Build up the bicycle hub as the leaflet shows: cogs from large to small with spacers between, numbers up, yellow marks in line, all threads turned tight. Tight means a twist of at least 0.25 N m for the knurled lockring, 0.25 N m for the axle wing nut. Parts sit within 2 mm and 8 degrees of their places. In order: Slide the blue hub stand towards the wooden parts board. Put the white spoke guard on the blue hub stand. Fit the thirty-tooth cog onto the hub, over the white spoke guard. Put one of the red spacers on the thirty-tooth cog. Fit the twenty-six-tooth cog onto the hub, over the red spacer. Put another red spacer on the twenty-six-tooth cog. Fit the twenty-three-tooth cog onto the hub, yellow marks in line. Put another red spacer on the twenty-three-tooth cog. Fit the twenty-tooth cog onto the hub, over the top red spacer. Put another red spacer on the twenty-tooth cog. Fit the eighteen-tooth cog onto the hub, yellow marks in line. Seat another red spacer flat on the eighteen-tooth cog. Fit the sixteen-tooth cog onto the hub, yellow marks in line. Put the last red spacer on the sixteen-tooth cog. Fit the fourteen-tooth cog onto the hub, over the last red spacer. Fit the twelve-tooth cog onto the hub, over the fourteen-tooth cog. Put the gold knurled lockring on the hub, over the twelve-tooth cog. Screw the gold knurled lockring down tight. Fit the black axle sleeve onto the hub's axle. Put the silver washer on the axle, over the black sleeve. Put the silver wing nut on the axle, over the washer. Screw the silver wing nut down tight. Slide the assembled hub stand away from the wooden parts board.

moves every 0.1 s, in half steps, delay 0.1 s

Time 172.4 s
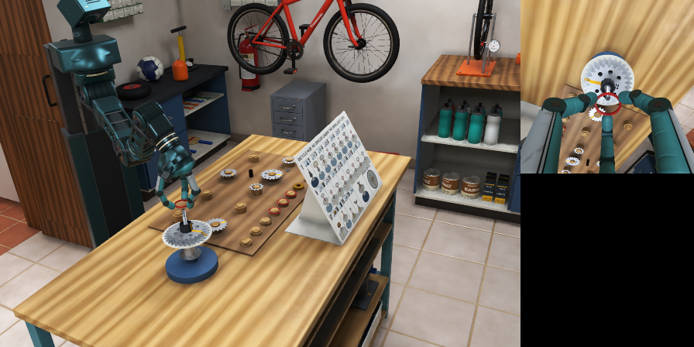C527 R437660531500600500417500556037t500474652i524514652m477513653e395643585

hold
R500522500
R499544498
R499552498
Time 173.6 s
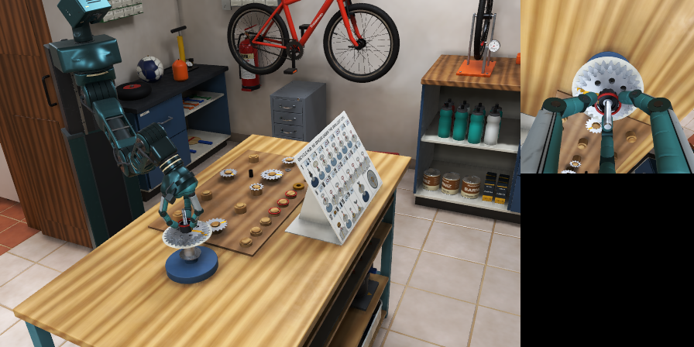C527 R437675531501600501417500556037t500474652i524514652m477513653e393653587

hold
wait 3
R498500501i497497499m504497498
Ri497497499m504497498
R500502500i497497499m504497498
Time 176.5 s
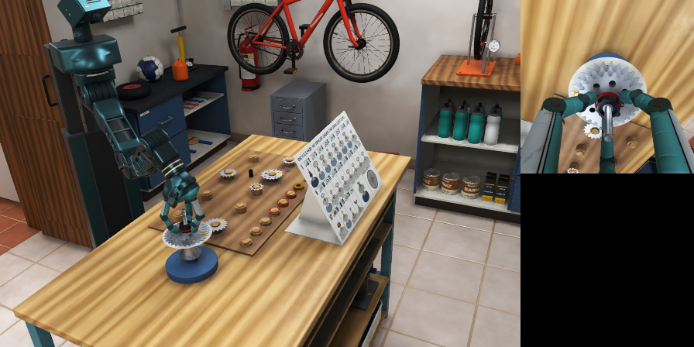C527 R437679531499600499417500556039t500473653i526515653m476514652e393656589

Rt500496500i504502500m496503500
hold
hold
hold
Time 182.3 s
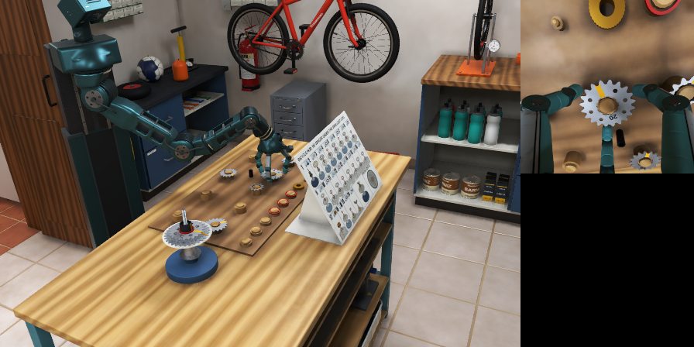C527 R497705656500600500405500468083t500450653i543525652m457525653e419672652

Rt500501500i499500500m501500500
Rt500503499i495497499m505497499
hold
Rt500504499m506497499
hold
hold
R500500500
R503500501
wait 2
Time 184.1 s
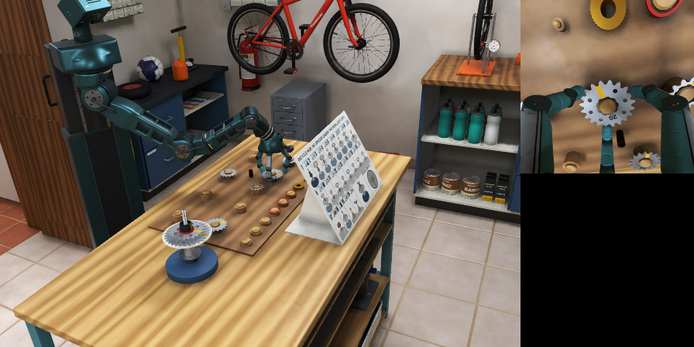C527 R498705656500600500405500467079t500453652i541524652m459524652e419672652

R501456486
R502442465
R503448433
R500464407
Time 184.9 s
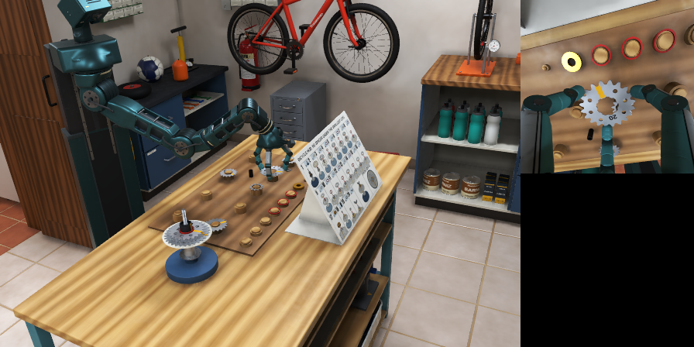C527 R497689628500600500406500467079t500453652i541524652m459524652e424663638

R479472396500498500500i495498500
R476472395
R470472396
R466472398
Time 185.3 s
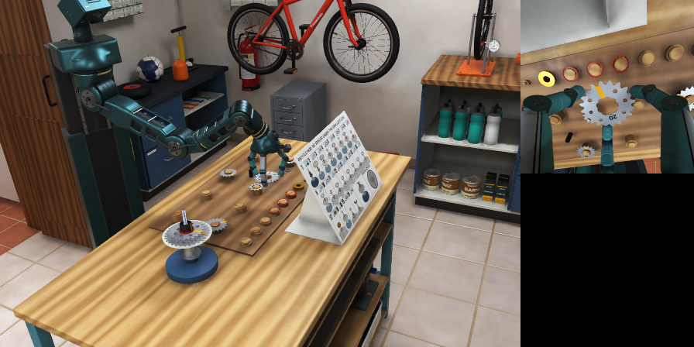C527 R493683605500600500406500466079t500453652i541524652m459524652e423657625

R461472401500498500500i495498499
R457472403i495498499
R453472403t500503500i495498499
R450474406i495498500
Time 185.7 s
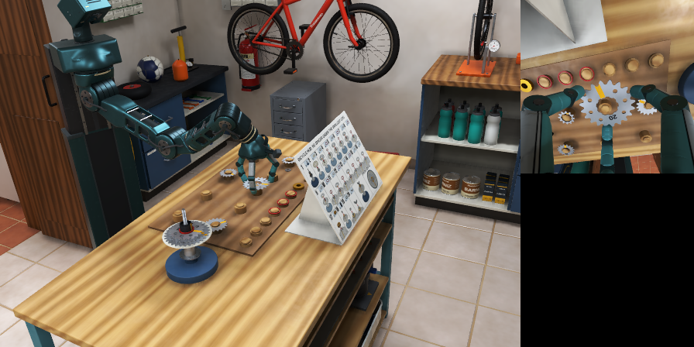C527 R484677584500600500406500465079t500453652i541524652m459524652e419651612

R445474409500498500500i495499500
R441474411i495499500
R437474411i495498499
R434474415i494498499
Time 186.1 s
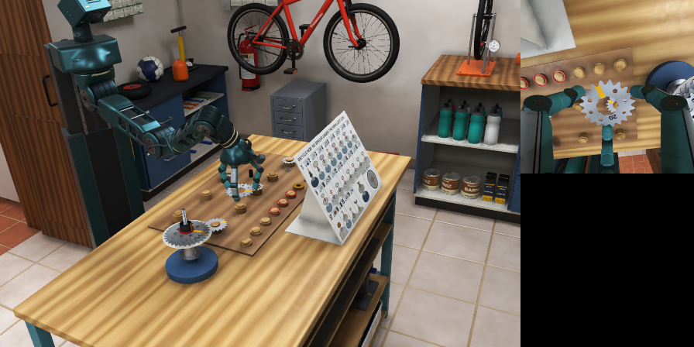C527 R472672564500600500407500464079t500453652i541524653m459524652e413644599

R429472418498498501500i495498499
R427474423i495499500
R424474425i495499500
R423474428i495499500
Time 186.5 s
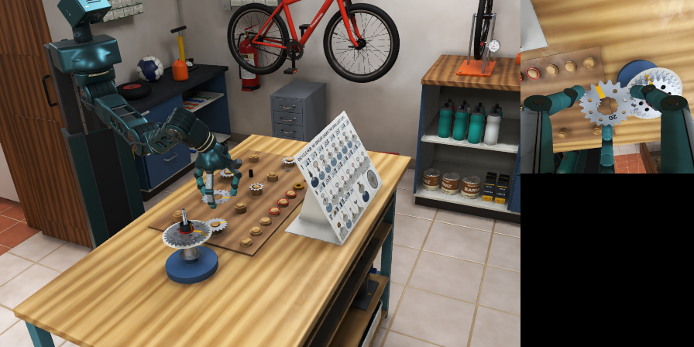C527 R456666546500600500407500463079t500453652i541524652m459524652e404637589

R421474433i495499499
R425478440500498500500i495499499
R443484458i495499499
R464488476i495499500
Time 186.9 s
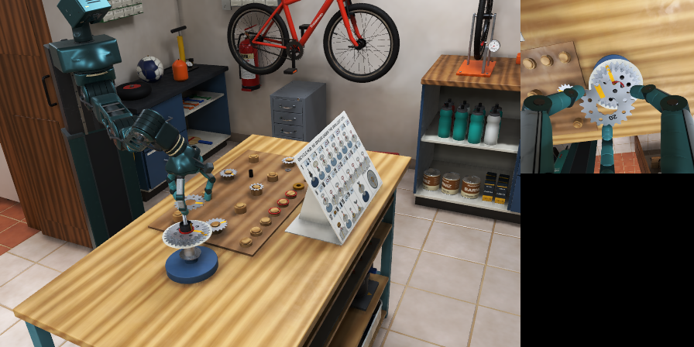C527 R440661532501600500407500462079t500453652i541524652m459524652e394628581

R485494490i495499500
R496498497i495499500
Ri494499499
Ri494499499
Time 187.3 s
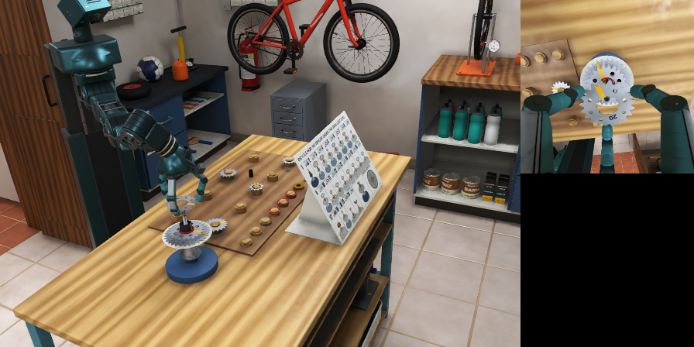C527 R437660530500600500407500462079t500453652i541524653m459524652e392625579

R500504500i494499499
R500522500i495499500
R501542502i495499500
R501552502i495499500
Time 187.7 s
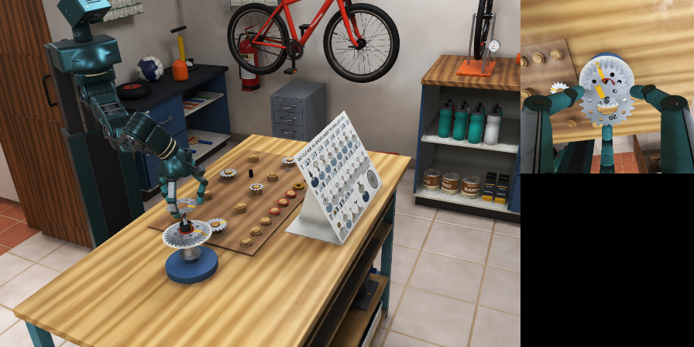C527 R437663530500600500407500462079t500453652i541524652m459524652e392627579

R500548500i494499499
R500540500i494499499
R500534500i495499499
R500522500i495499500
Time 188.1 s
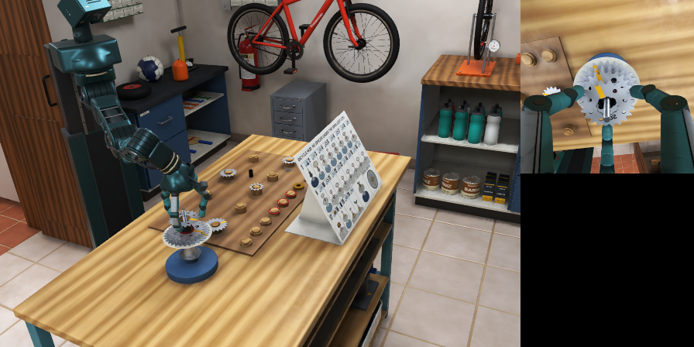C527 R437672530500600500407500462079t500453652i541524652m459524652e391634580

R500510500i495499500
Ri495499500
Ri494499499
Ri494499499
Ri494499499
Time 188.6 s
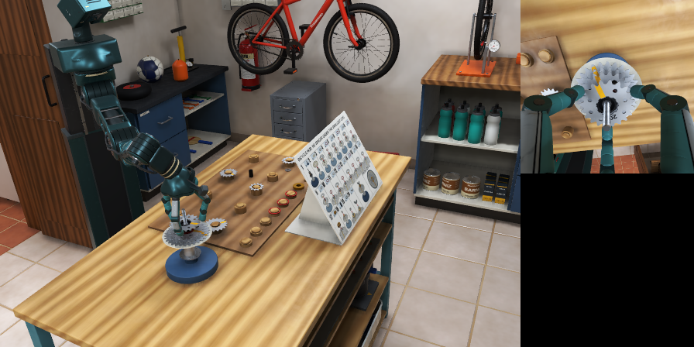C527 R437675530500600500407500462079t500453652i541524653m459524652e391636580

Ri495499499
Ri495499500
Ri495499500
Ri495499500
Ri494499499
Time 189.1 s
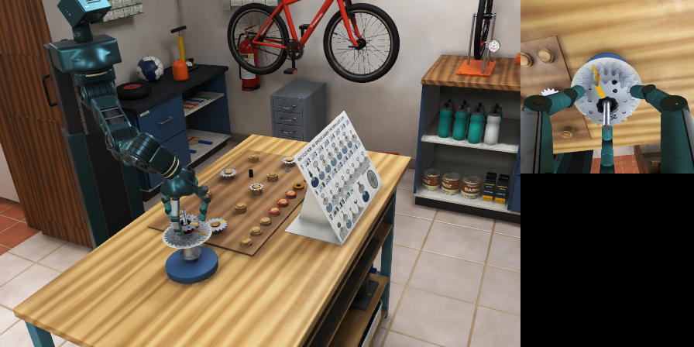C527 R437675530500600500407500462079t500453652i541524653m459524652e391636580

Ri494499499
Ri495499499
Ri495499500
R501500502i495499500
Ri495499500
Ri494499499
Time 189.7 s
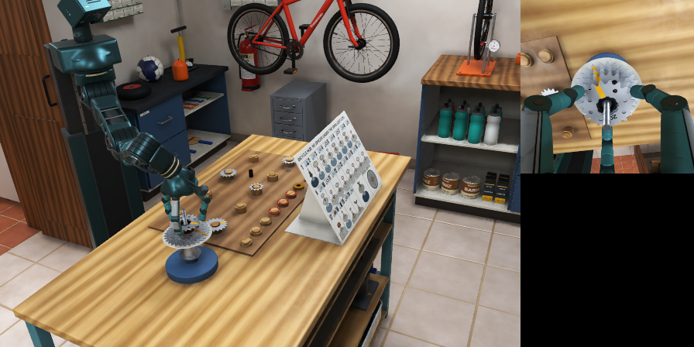C527 R437675530500600500407500462079t500453652i541524653m459524652e391636580

R502500499i494499499
R500502500i495499499
R500502500i495499499
Ri495499500
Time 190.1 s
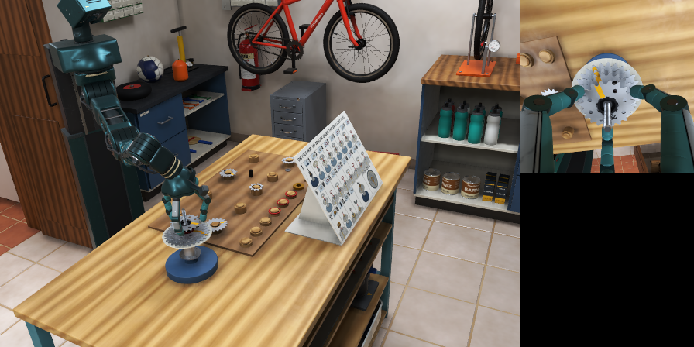C527 R437676530500600500407500462079t500453652i541524652m459524652e391636580

R500502500i495499500
Ri495499500
Ri494499499
Ri494499499
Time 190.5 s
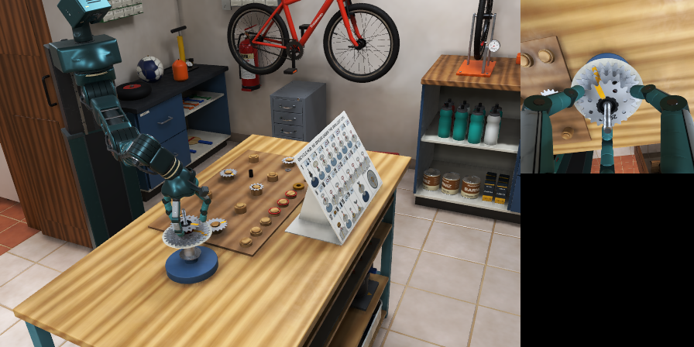C527 R437676530500600500407500462079t500453652i541524653m459524652e391636580

Ri495499499
Ri495499500
R500506500i495499500
R500512500i495499500
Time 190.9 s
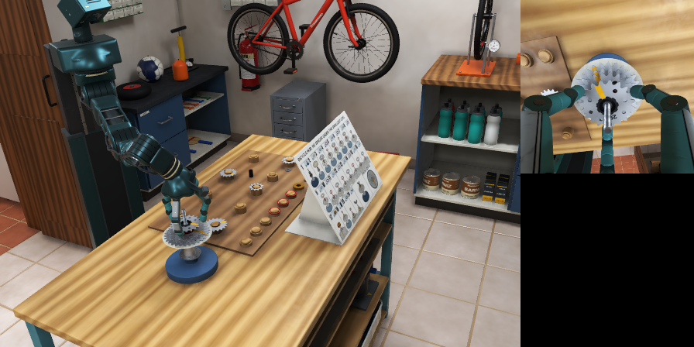C527 R437676530500600500407500462079t500453652i541524652m459524652e391636580

R500514500498500501500i495499499
R500512500i495499499
Ri495499499
Ri495499500
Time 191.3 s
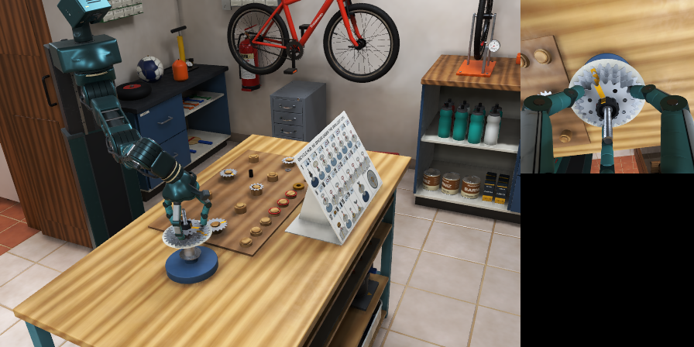C527 R437679530500600499407499462079t500453652i541524652m459524652e391638581

Ri495499500
Ri495499500
R500500500t500502500i496499500m504498500
Rt500501500i499500500m501499500
Rt500499500i501500500m499500500
R500500500500498500500t500499500i501501500m499501500
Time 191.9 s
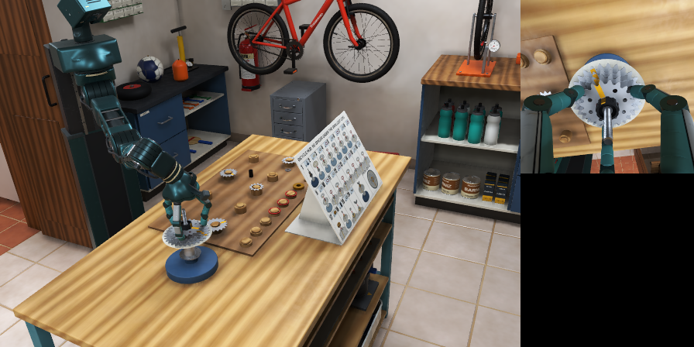C527 R437679530500600499407499462079t500452653i542524653m458524652e391639581

Rt500498500i502501500m498501500
Rt500497500i503501500m498501500
Rt500495500i504502500m496502500
hold
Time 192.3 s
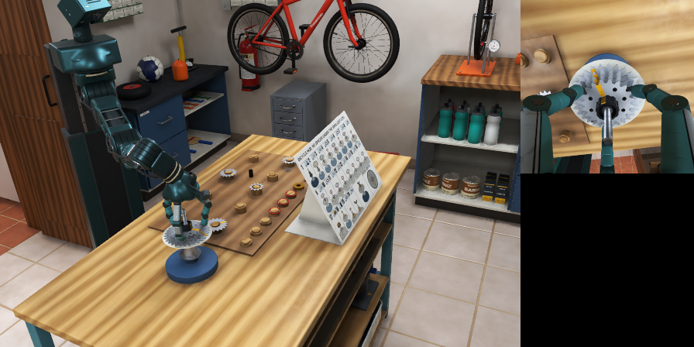C527 R437679530500600499408499461083t500450653i543525653m457525652e391638581

hold
hold
hold
R498478501502498499500t500503500i498499500m502499500
R500452500t500508500i493496500m507496500
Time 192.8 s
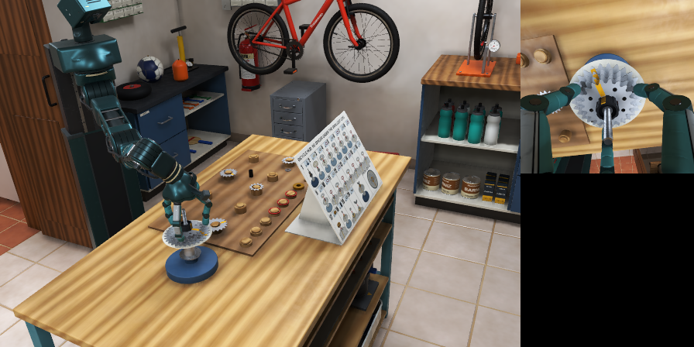C527 R437679530500600499408499461090t500446653i546527653m454527652e391638581

R500428500t500512500i490494500m510494500
R505420504500502500500t500512500i490494500m510494500
R527438517501504502500t500512500i489494500m510494500
R555470532501506502500t500504500i496498500m504498500
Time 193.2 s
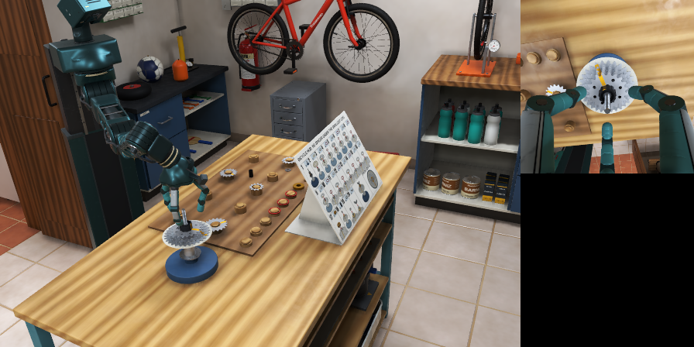C527 R437668530500600500408500461073t500456653i539523653m461523653e392629579

R575504544500508500500t500507498i490494497m510494498
R583528553500510500500t500503500i498499500m502499500
R584540560500510500500t500504500i496498500m504498500
R581542563500510500500t500507499i491495498m508495498
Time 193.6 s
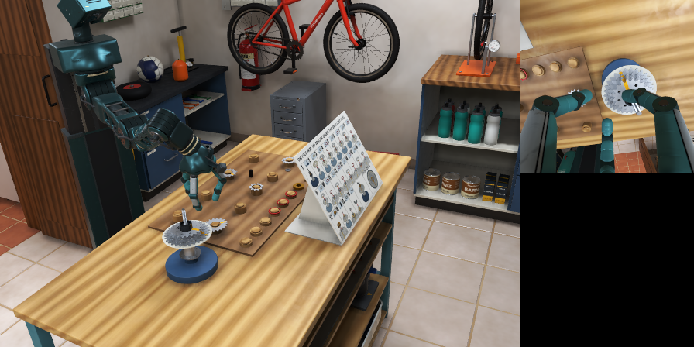C527 R452665539500600500406500467050t500466652i529517651m471517652e400630584

R579540567499510498500t500501500i499499500m501499500
R578540570499510498500t500506499i493496498m507496498
R575540573500510500500t500497501i504502501m497502501
R569540574500510500500i503502501
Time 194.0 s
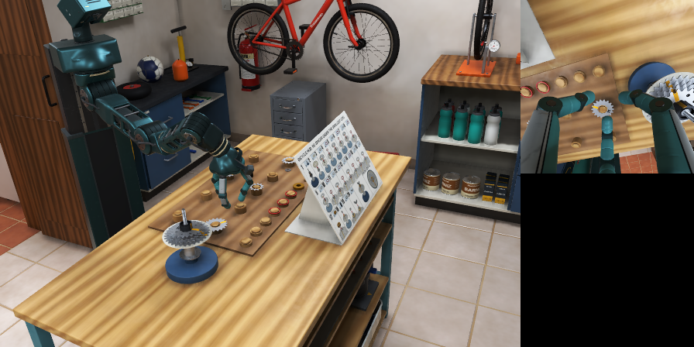C527 R469674554500600500404500474042t500470652i525514651m474515651e410639594

R566542578499510498500
R563540580499512498500m498501501
R560540583500512500500
R555540586500510500500
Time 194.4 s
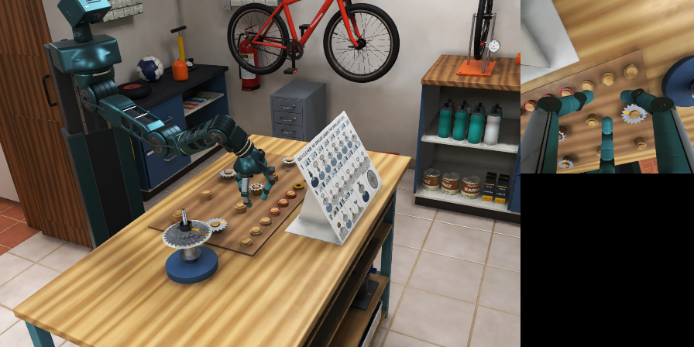C527 R484682571500600500402500482047t500468652i527516652m472516652e417646605

R551542588500510500500
R546544586499510498500
R532546564499506498500
R519546540502504499500
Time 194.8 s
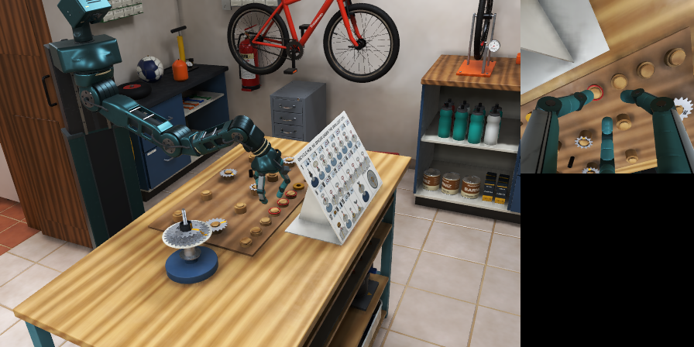C527 R495692589500600500401500490048t500468652i528516652m472516653e422652617

R508530516
hold
R499500498
R497500499
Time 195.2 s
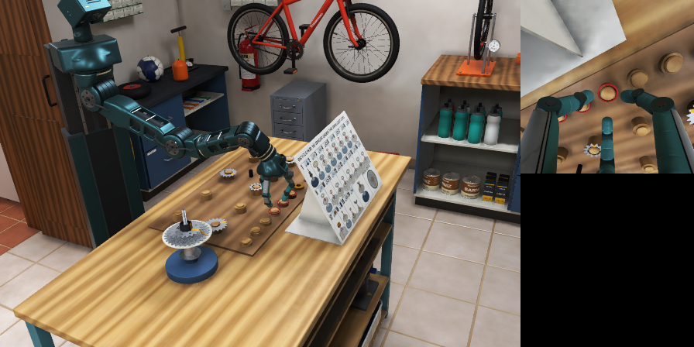C527 R498698595500600500400500492048t500468652i528516652m472516653e422655621

hold
hold
hold
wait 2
R500514500500502500500
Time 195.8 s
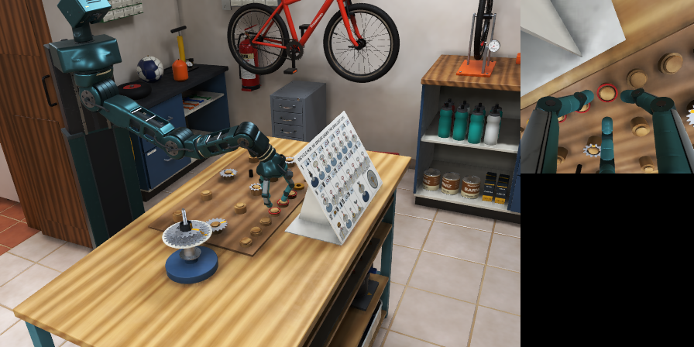C527 R498698595500600501400500491048t500468652i528516652m472516653e422655621

R502528499
R500536500498502501500
R500534500
R500530500499502498500
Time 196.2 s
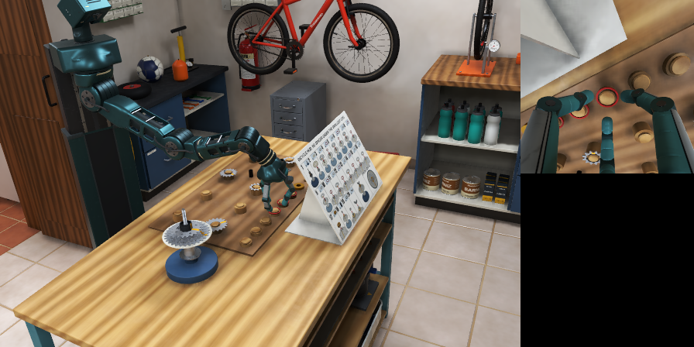C527 R498703594500600500400500493048t500468652i528516652m472516653e422656621

R500522500
R499514498
hold
R500500500
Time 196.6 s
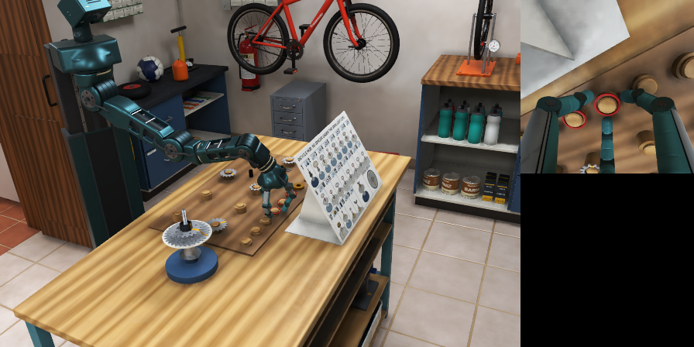C527 R498708594500600500400500494048t500468652i528516652m472516653e421658622

hold
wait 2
Rt500506500i496497500m505497500
R500500500500498500500t500511500i491495500m509495500
R500500500500496500500t500503499i496498499m505497499
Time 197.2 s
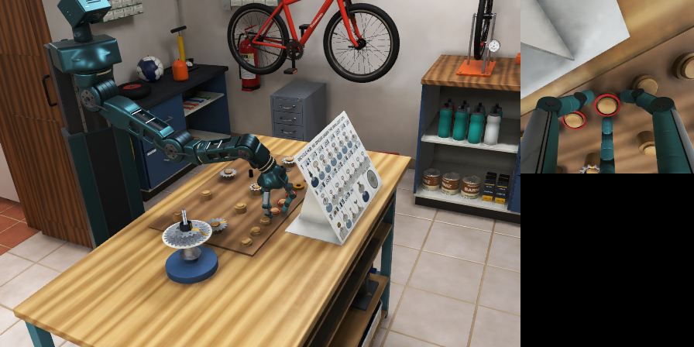C527 R498708594500600500400500494046t500469652i527516652m473516653e421658622

Rt500501500i499500500m501500500
Rt500503499i497498499m505497498
Rt500506499i495497499m506497498
Rt500505499i494497498
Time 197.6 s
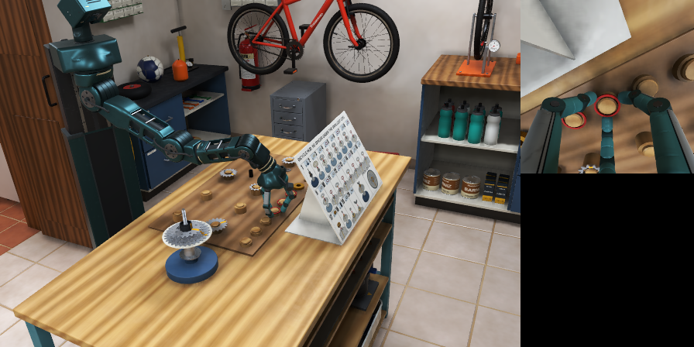C527 R498708594500600500400500492038t500473652i524514652m476514653e421658621

hold
hold
hold
hold
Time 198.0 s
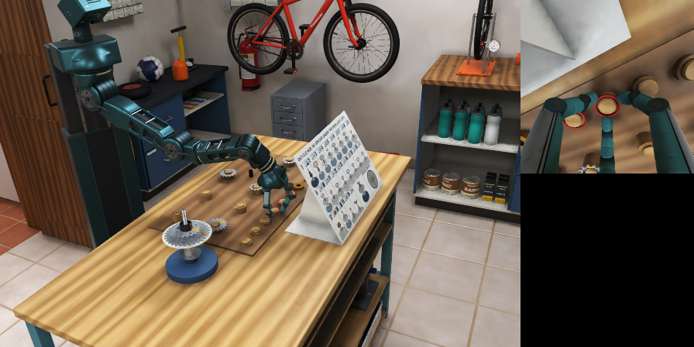C527 R498708594500600500400500492036t500474653i523513652m476514653e421658621

hold
R501498497
R503496496
R501488497
R499480498
R495460491
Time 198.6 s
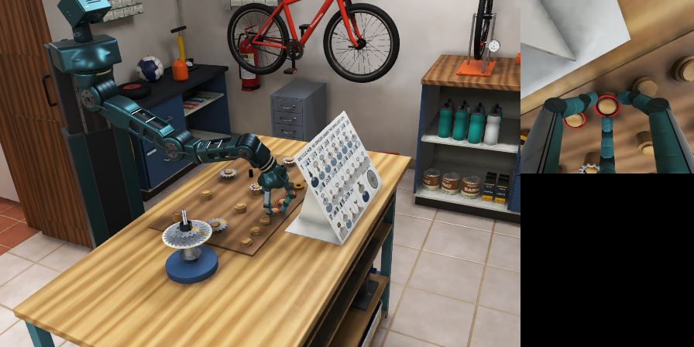C527 R498707594500600500400500492036t500474653i523513652m476514653e421657621

R490442481501504502500
R475438457501510502500
R463444434500514500500
R452450423500516500500i495499498
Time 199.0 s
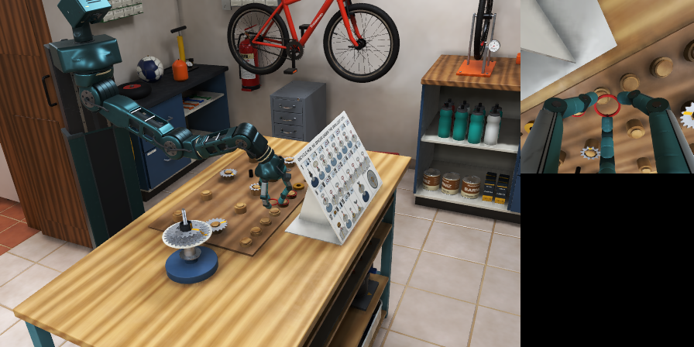C527 R495696589500600500400500495036t500474653i523513652m476514653e421654618

R451450424500518500500
R449450425500518500500i495499499
R447450426501518502500i495499499
R445452430501518502500i495499499
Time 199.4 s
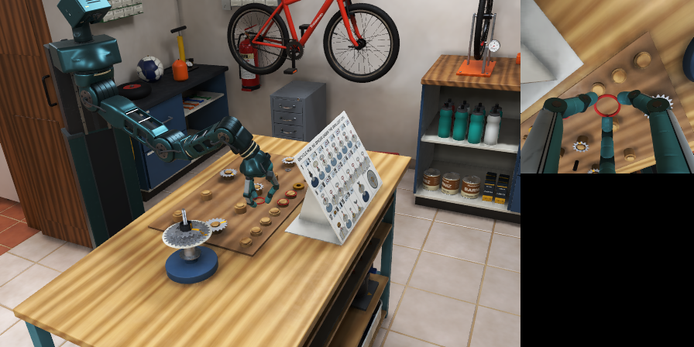C527 R485685573501600500400501508036t500474653i523513652m476514653e417652609

R441452432500518500500i495499498
R439452433500518500500i495499498
R436450435500518500500i495499498
R435450437498518501500i495499499
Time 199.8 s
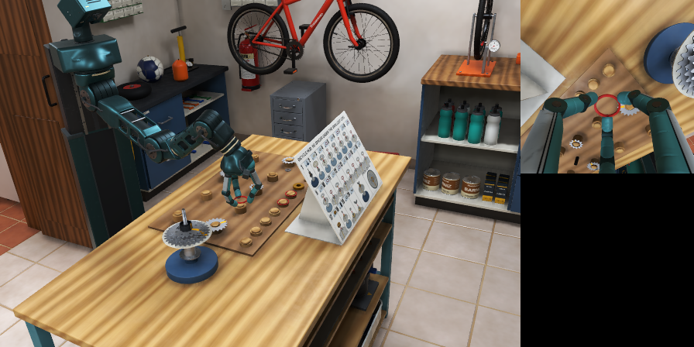C527 R472675558501600500402500522036t500475653i523513652m476514653e412649600

R433452438499518503500i495499499
R429456438501518502500i495499499
R425464440500518500500i495499498
R422472442500518500500i495499498m506498498
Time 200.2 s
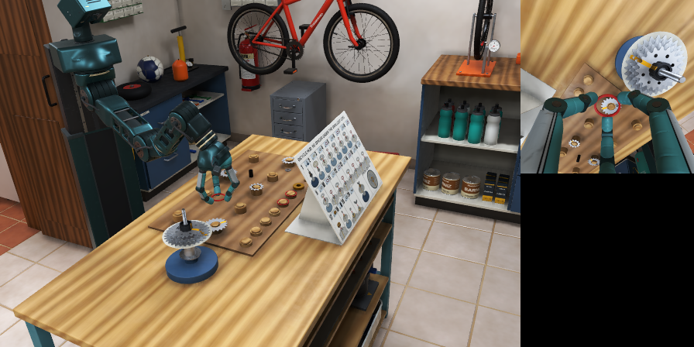C527 R458665544500600500406500535036t500475653i523513652m476514653e405643592

R421480445500520500500i495499498m506498498
R428488454500518500500i495499499m506498498
R443496465501514502500i495499499m506498498
R470500482i495499499m506498498
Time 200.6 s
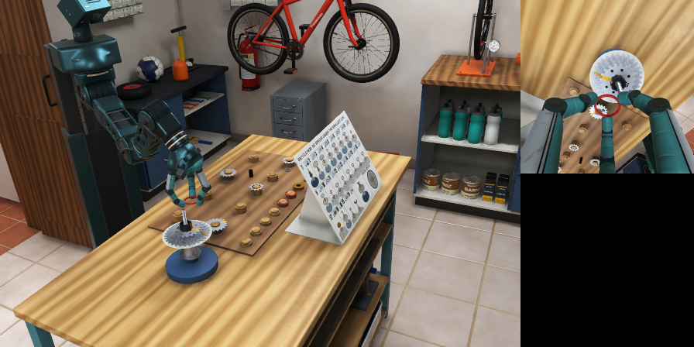C527 R441660532501600500412501548036t500475653i523513652m476514653e397642585

R490500494i495499499m506498498
R501500502498500501500i495499498m506498498
Ri495499498m506498498
Ri495499498m506498498
